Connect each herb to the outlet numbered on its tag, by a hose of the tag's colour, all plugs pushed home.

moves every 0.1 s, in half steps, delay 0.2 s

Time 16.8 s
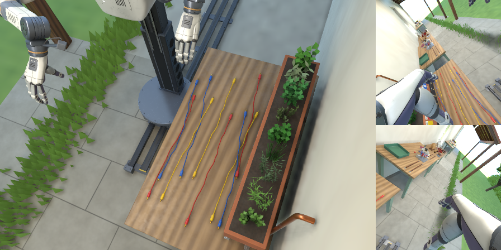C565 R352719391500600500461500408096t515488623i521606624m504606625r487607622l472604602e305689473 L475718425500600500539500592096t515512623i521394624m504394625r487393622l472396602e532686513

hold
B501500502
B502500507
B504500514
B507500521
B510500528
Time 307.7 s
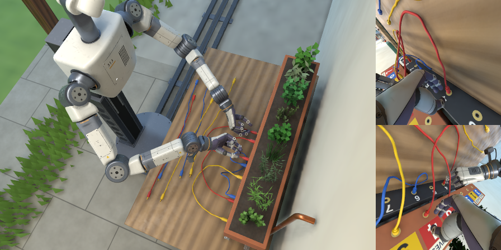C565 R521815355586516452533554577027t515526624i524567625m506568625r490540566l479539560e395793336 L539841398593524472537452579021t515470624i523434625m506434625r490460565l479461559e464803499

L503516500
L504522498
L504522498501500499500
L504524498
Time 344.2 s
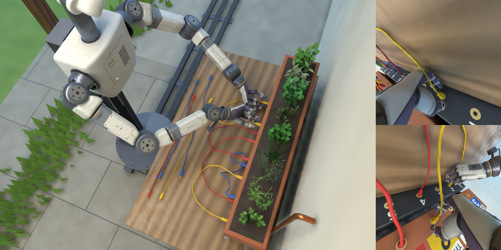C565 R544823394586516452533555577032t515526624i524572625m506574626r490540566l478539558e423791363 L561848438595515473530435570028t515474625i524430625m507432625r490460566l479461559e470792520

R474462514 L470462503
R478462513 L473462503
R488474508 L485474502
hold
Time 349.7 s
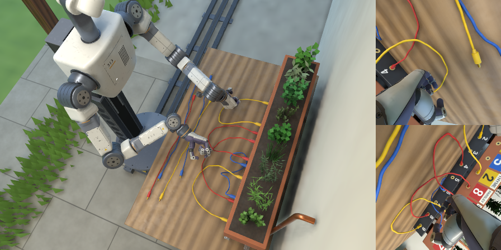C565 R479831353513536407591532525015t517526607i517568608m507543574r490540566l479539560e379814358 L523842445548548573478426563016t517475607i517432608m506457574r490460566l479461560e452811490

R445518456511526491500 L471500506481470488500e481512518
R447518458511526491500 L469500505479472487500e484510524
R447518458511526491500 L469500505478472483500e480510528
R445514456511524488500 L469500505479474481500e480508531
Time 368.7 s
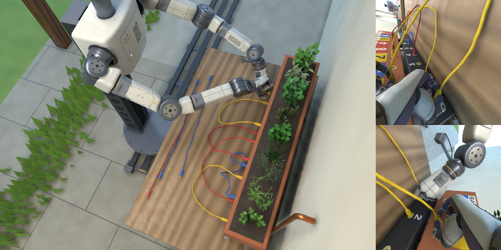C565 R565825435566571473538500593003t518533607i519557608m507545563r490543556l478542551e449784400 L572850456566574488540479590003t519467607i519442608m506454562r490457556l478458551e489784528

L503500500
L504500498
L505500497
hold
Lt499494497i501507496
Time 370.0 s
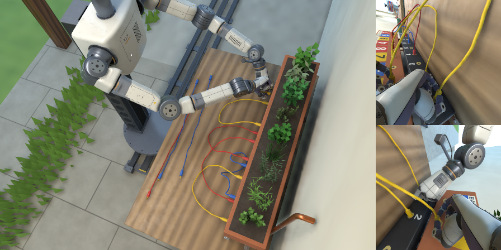C565 R565825435566571473538500593003t518533607i519557608m507545563r490543556l478542551e449784400 L572850456566574488540479589003t518467606i518442608m506454562r490457556l478458551e489783527

L507500498t500492497i502509495
Lt500491496i502510494
Lt500490495i502511493
Rt503511494 Lt500489495i502512493
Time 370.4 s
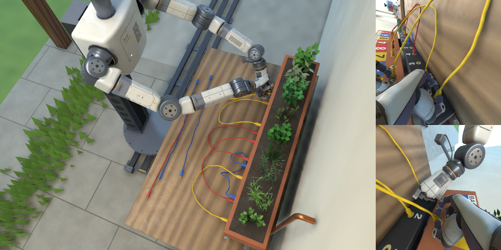C565 R565825434566571473538500592002t516533607i525556608m507545563r490543556l478542551e449784400 L573851456566574488540479589003t518467606i519442608m506454562r490457556l478458551e489783526

L504500498
hold
Rt503510494i495491494
Rt504511493i496490493
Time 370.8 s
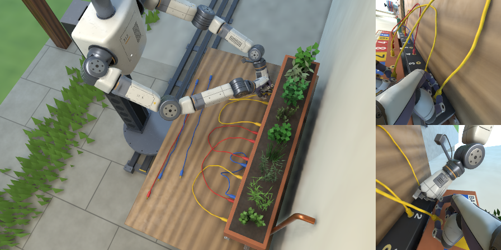C565 R565825434566571473538500592002t516533607i525556608m507545563r490543556l478542551e449784400 L573851456566574488540479589003t518467606i519442608m506454562r490457556l478458551e489783526

Rt503508495i497493495
Rt502506497i500496498
Rt499503500i499498501
R503500500t499504499i500497500
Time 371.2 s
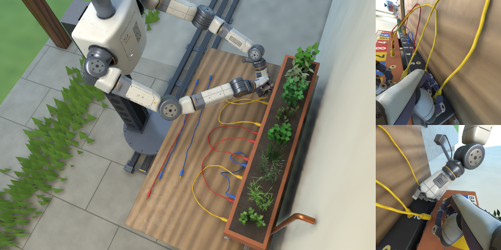C565 R565825435566571473538500592000t519539604i520551604m507545563r490543556l478542551e449784400 L573851456566574488540479589003t518467606i519442608m506454562r490457556l478458551e489783526

R504500501t499502502i500499503m499498511r500497510l501497509
R506498503t499503502i500500502
R506500503
Rt500502499i500497499m500501503l500500501
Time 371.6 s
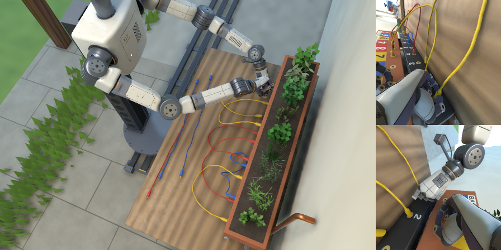C565 R566825435566571473538500592000t518539607i519552608m506543571r490540564l479539558e449784401 L573851456566574488540479589003t518467606i519442608m506454562r490457556l478458551e489783526

R501500501t501504497i501495497m500500498r500500497l500500497
Rt500502498i500496498m500500497l501500497
R501502499m500500497 L500500500
R501502499m500500497r500501498l500501498
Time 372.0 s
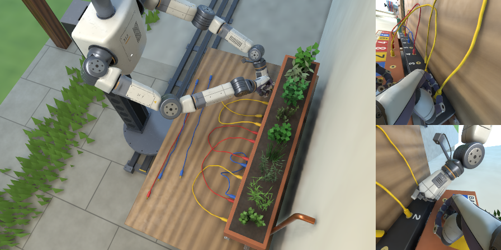C565 R566824435566571473538500592000t518540607i519551608m506543572r490540563l479539557e450783401 L573851456566574488540479589003t518467606i519442608m506454562r490457556l478458551e489783526

Rr500501498
Ri501498499m500501498
L501500499
Lt501488494i503514492
Rt500502498 Lt501485492i503516490m500501501
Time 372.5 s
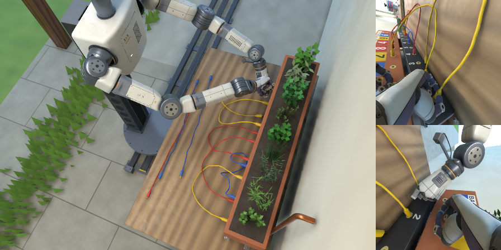C565 R566824435566571473538500592000t517540607i519551608m506543569r490541561l478540555e450783401 L573851456566574488540479589003t517467606i519442608m506454562r490457556l478458551e489783526

Lt502480489i505520486
Ri500499499 Lt502477486i505522483
Lt503475483i506524480
R505502497 L505500497t504473481i507526478
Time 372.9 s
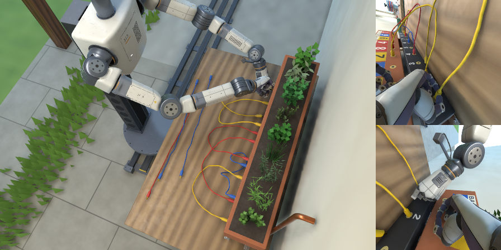C565 R566824435566571473538500592000t517540606i520551608m506544568r490541561l478540555e450783401 L573851456566574488540479589003t517466606i519442608m506455563r490457556l478458551e489783526

R508504494 L510500495500500497500i506526478
R509504492 L514498494498502496500
R509504492 L514498494
L511498497499500499500
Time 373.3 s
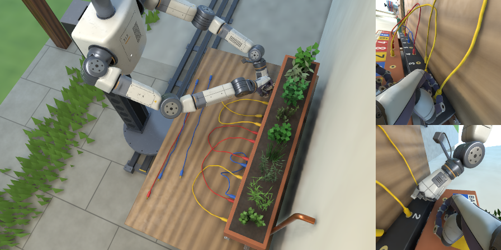C565 R567825434566570473538500592000t517540606i520551608m506544568r490541561l478540555e451782402 L573851456567573488540479589002t518466607i519442608m506455563r490457556l478458551e489783524

hold
hold
L507500498
R501502499t501501499 L504500498t500479487i504521485
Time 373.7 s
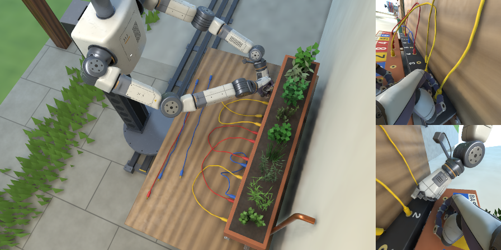C565 R567825434566570473538500593000t517540606i520551608m506544568r490541561l479540555e451782402 L574851455567573487540480589002t520466607i519442608m506455563r490457556l478458551e489783524

Rt500498500i499503500m500499502r500500501l500500501 Lt499492496i501508496
R501500499t500491502i498512501m500499504r500500502l500500502 L503500500t500501500i500499500
Rt499487500i498517500m500500505r500499505l500500503 Lt500504500i500497500
Rt500487501i498514500m500500504l500500503 Lt500505501i500495500
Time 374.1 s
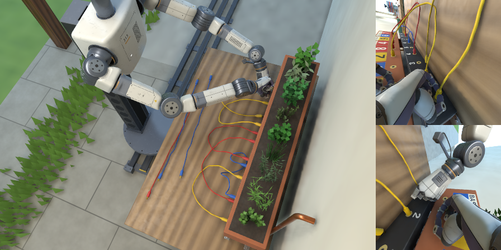C565 R567825434566570473538500593000t518539606i520552608m506544568r490541561l479540555e451782402 L574851455567573487540479589002t520466607i519442608m506455563r490457556l478458551e489783524

Rr500500502 Lt498510500i498489499m500501505r500502504l500502504
Rt500497500r500500501l500500503 L500502500500500500500t498506500i499491500m500500506l500501503
Rt500500499 Lt498503499i499495500m500500506r500502507l501502506
Ri500499500l500499503 Lm500500506r500500504l501501503
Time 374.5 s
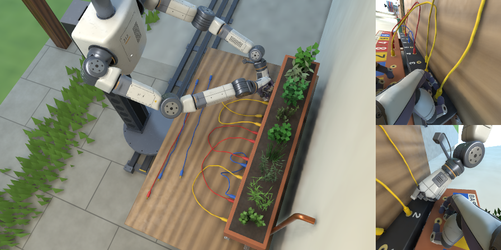C565 R567825434566570473538500593017t517525607i517569608m506543574r490540566l479539558e450782402 L574850455567573487540479589014t519474607i518434607m506456566r490458558l478459553e489783524

Lt499499500m500501505r500500502l500500502
Lr500500502l500500502
R501500501
R497496503 L496496502m500500501r500500502
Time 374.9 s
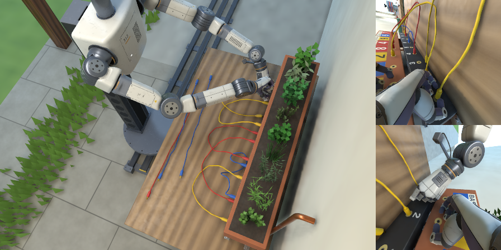C565 R567825434566570473538500593016t517525606i517568608m506543574r490540566l479538561e450782402 L574850455568572487540479589016t517475607i517431608m506457573r490459562l478460556e489783524

R483482507l500501500 L482482505r500500502l500500502
R470468513 L466468507
R464462516l500500499 L461462508r500501501
R467464513l500500499 L465466506l501500500
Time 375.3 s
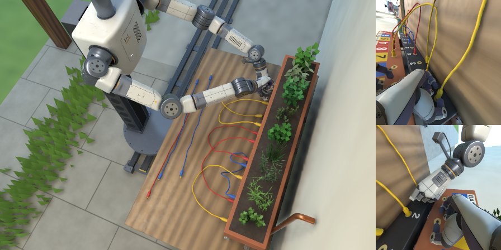C565 R566823435566570473538500592016t517525606i517568608m506543574r490540566l479539561e450783400 L573849455568573487540479589016t517475607i517431608m506457574r490459565l478461558e489784528

R481480507 L479480503
hold
hold
hold
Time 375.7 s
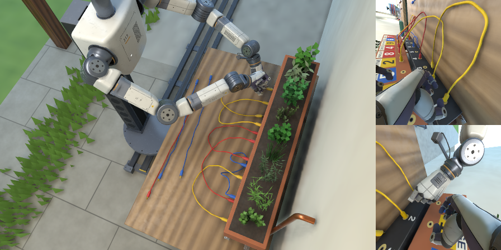C565 R560816437566570473538500592016t517525606i517568608m506543574r490540566l479539560e446786396 L565842457568572487540479589016t517475607i517431608m506457574r490460566l479461559e489783539

hold
hold
R499498501 L500498500
L500498500
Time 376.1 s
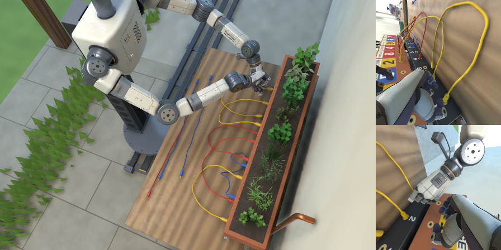C565 R560817437566571473538500592016t517525606i517568608m506543574r490540566l479539560e446786396 L566843457568573487540479589016t517475607i517431608m506457574r490460566l479461559e489783539

hold
hold
hold
Lt500501501i500499503m500500501
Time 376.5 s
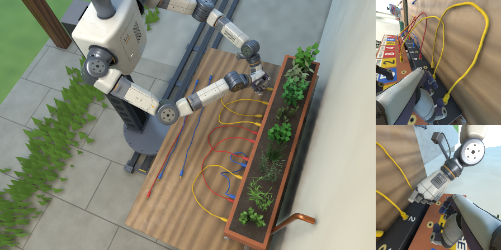C565 R560816438566571473538500592016t517525606i517568608m506543574r490540566l479539560e446786396 L565842457568573487540479589016t517475607i517431608m506457574r490460566l479461559e489783539

Lt501506508i500492510m499499511
Lt500519517i501478517m498486534
Lt499530515i504470513m499456547
Lt498530507i505474505m501442537
Lt498519500i505487499m502459515
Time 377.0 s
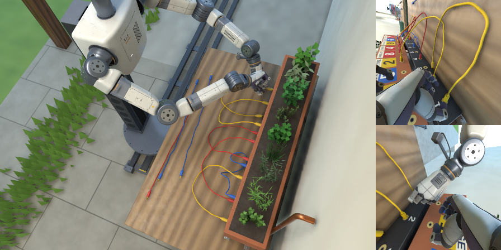C565 R560816438566571473538500592016t517525606i517568608m506543574r490540566l479539560e446786396 L566842457568573487540479589053t517493623i518408625m504443610r490460566l479461559e489783539

Li503495499m502475501
hold
Li501499500
hold
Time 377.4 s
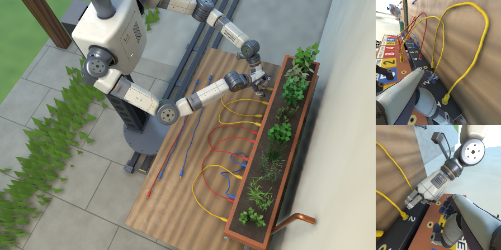C565 R560816438566571473538500592016t517525606i517568608m506543574r490540566l479539560e446786396 L566842457568573487540479589096t515512623i523394624m507395625r490460566l479461559e489783539

L499500501500500497500t500493501i500508501m500509500
L499500501502502491500t500489501i500512501m500513500
L499500501505506486500t500485501i500513500m500512500
L497500503506508481500t500488500i500511500m500512500
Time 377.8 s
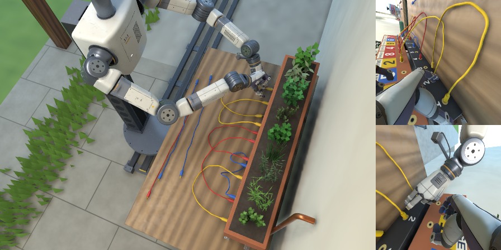C565 R560816438566571473538500592016t517525606i517568608m506543574r490540566l479539560e446786396 L565842457569571487540478589088t515505624i523402626m507402625r490460566l479461559e488783540

L497502503506508478500t499488500i500512500m500512500
L497502503506508478500t500487500i500513500m500512500
L496500502506508478500t500487500i500512500m500512500
L496500502507508477500t500489500i500512500m500512500
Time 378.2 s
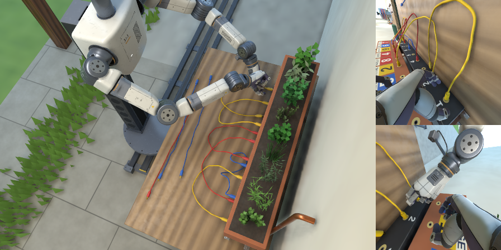C565 R560816438566571473538500592016t517525606i517568608m506543574r490540566l479539560e446786396 L565842457577562486541470586061t515492624i523416625m507415625r490460566l479461559e488784542

L497504503507510477500t500491500i500511500m500512500
L497502503507510477500t500492500i500505500m500505500
L497502503507508477500t500497500i500504500m500504500
L496500502507508477500t500497500m500502500
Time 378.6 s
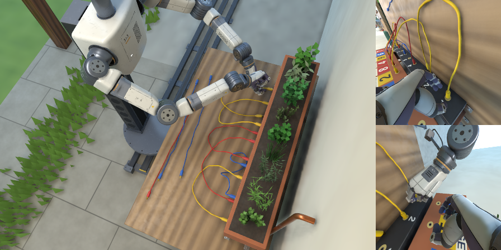C565 R560816437566571473538500592016t517525606i517568608m506543574r490540566l479539560e446786396 L565842458585550483540459582033t515478625i523431625m507430625r490460566l479461559e486785545

L497502503507508477500t500497499i500503499m500503499
L499502501507508477500t500499500i500501500m500501500
L500502503507508477500t500499500
L497502503506510478500
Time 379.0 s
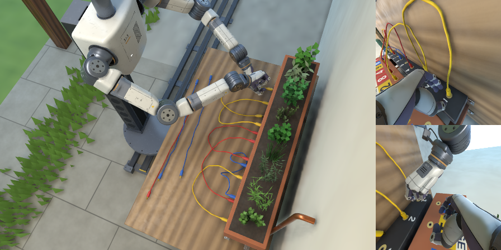C565 R560816438566571473538500592016t517525606i517568608m506543574r490540566l479539560e446786396 L565841458591536480537448577026t515474624i523434625m507433625r490460566l479461559e484787547

L497502503506510478500i500499500
L497504503506508478500
L500504503506506481500
L503512503504504487500
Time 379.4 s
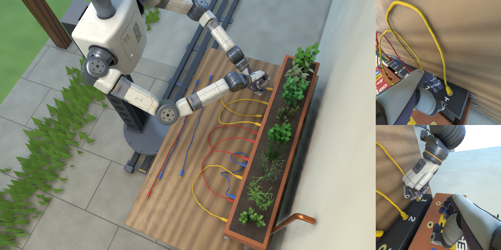C565 R560816438566571473538500592016t517525606i517568608m506543574r490540566l479539560e446786396 L564841458594522475533439572026t515474624i524433625m507432625r490460566l479461559e481790548

L506518503
L504522501501502499500
L506524500
L506524500500500500500
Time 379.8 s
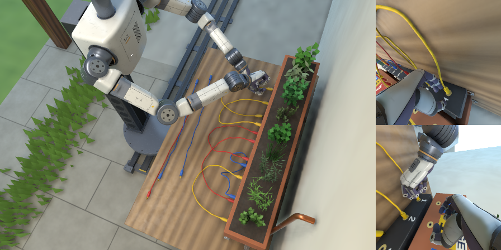C565 R560816438566571473538500592016t517525606i517568608m506543574r490540566l479539560e446786396 L565844459595515473530434569026t515474624i523433625m507432625r490460566l479461559e479792548

L507520501t500495500i500504500m500505500
L504512501
L501506501t500495500i500505500m500505500
L500502500t500496500i500505500m500505500
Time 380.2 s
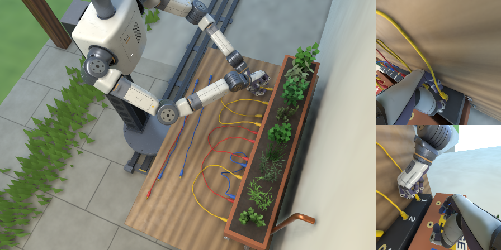C565 R560816438566571473538500592016t517525606i517568608m506543574r490540566l479539560e446786396 L566848459595515473530434569022t515471624i523434625m507435625r490460566l479461559e480793546

Lt500496500i500505500m500505500
Lt500496500i500505500m500505500
Lt500496500i500505500m500505500
Lt500495500i500505500m499500500
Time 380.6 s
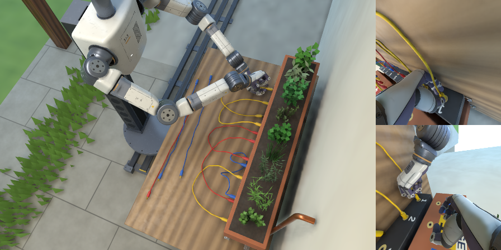C565 R560816438566571473538500592016t517525606i517568608m506543574r490540566l479539560e446786396 L566849459595515473530434569009t515465624i524441625m507441625r490460566l479461559e480793545

Lt500495500i500505500m500498500
L501496501t500495500i500506500
L503494500t500498499i500502499m500502499
L507494495t500491497i499506497m500507498r500500499l500500499
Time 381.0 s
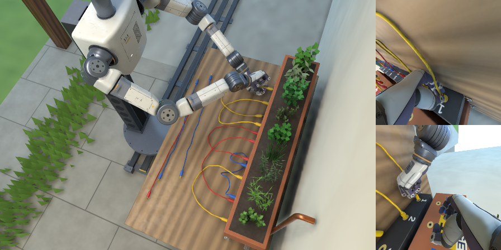C565 R560816438566571473538500592016t517525606i517568608m506543574r490540566l479539560e446786396 L566849459595515473530434569003t515461625i524445626m506441626r490460566l479461559e480793545

L511496494t501486495i498508496m499509497r500500497l500500497
L514496494t501484495i498509497m499509497
L517498496t502483494i497510497m499510496r500500497
Lt502482492i496511496m500511495r500500497l501499498
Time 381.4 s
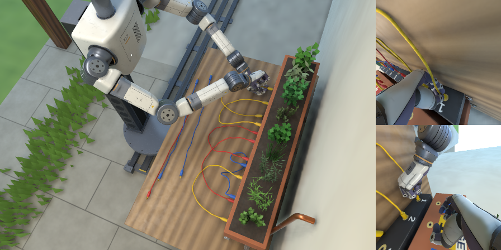C565 R559816438566570473538500592016t517525606i517568608m506543574r490540566l479539560e446786396 L567848458595515473530434569000t515458624i525446626m506444625r490460563l479460557e481792545

Lt502481491i496512495m500512494l501499498
Lt502480491i496513494r500500497l500499498
Lr500500497l500500498
R503502500 Ll500500498
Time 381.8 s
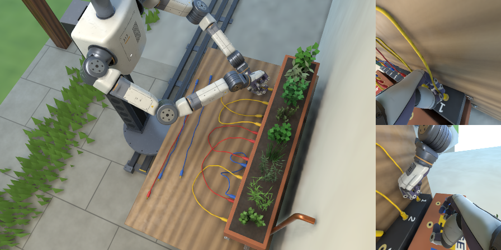C565 R559816438566570473538500592016t517525606i517568608m506543574r490540566l479539560e446786396 L567848458595515472530435569000t515456623i525446626m506444626r490460561l479460555e481791544

Lr500499498l500499498
L516500503
L517500505
L524500503i496513495r499499499l500499499
L530498500
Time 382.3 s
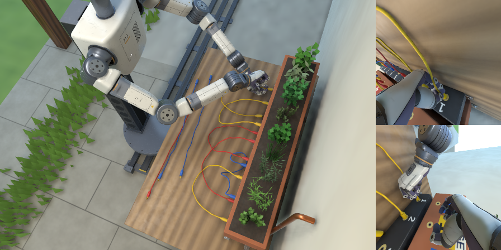C565 R559816438566570473538500592016t517525606i517568608m506543574r490540566l479539560e446786396 L567848458595515472531435569000t515456623i525446626m506444626r491459557l479459552e482791544

L534498498
L534500493i495512495r500498499
L529502491t501488494i495510496m500505498
Lt500492497i496507498m500502500r500499500l500501500
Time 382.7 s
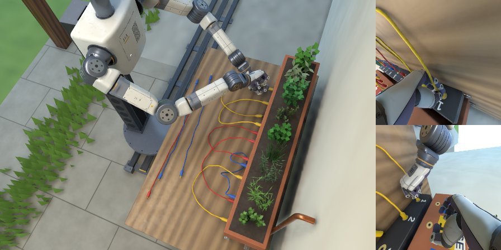C565 R559816438566570473538500592016t517525606i517568608m506543574r490540566l479539560e446786396 L570847459595515473530435569000t516453622i526449625m505450622r490459557l478458551e484789543

L526498491t500498500i497504499m501499501r500500502l501501501
L525498487t500499500i498503499m501498501r500501503l501502503
L525502484r500501504
L525506484r500501503l500501503
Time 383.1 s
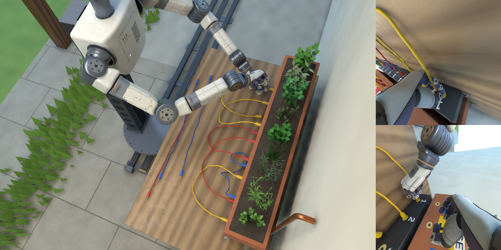C565 R559815438566570473538500592016t517525606i517568608m506543574r490540566l479539560e446786396 L569847459595515473530434569000t516453622i525448626m505450623r490457557l478458552e484788543

L525504487
L525502490i498503499r500501501
hold
hold
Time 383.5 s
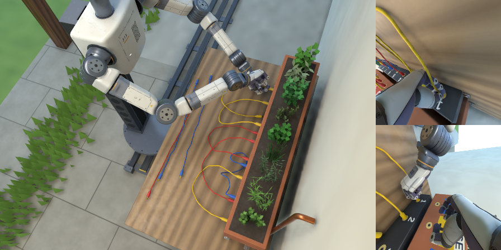C565 R559815438566570473538500592016t517525606i517568608m506543574r490540566l479539560e446786396 L569847459595515473530434569000t516454623i525449625m505451622r490459561l478460555e484789543

hold
L518500492
L511500494r500500501
L507500495t499503501i499500500m501495502r500500502l501500501
L504500496t499512501i499492500m501488502l501501502
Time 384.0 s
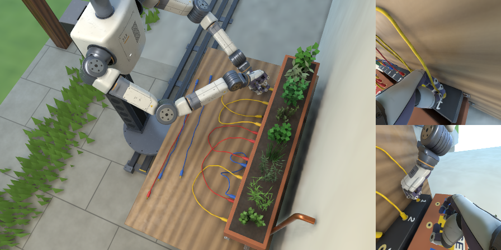C565 R559816438566570473538500592016t517525606i517568608m506543574r490540566l479539560e446786396 L569847459595515473530434569000t516454623i525448625m505450623r490459561l478460555e484789543

L505500497t499518502i500486501m501483503r500501503l501501503
L504502496t499516501i500485500m501483503r500500502
Li500486500m502483503r500500502l500500502
Lt500504500i499487500m502483504r500500502
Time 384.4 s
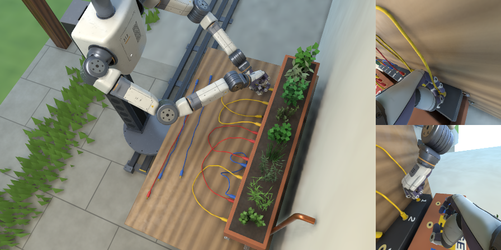C565 R559816438566570473538500592016t517525606i517568608m506543574r490540566l479539560e446786396 L570846459595515473530434569005t515464624i525443625m505445622r490460563l479461557e483790544

Li498488501m502482505
L497508489i497489502m503482506
L484500488i497489502m503481506
L472490486i496490502m503480506
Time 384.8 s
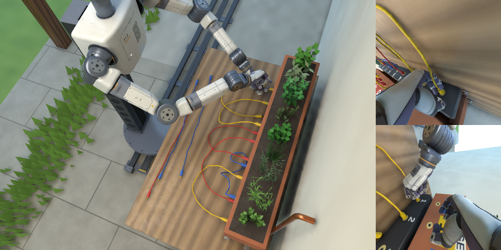C565 R559816438566570473538500592016t517525606i517568608m506543574r490540566l479539560e446786396 L570846460595514474529434570021t515473624i526435624m505439621r490460566l479461559e483789545

L465476488i495495501m503484504
L472464502i500505500m499505499
L480476504i502508500m498512498
L495490503
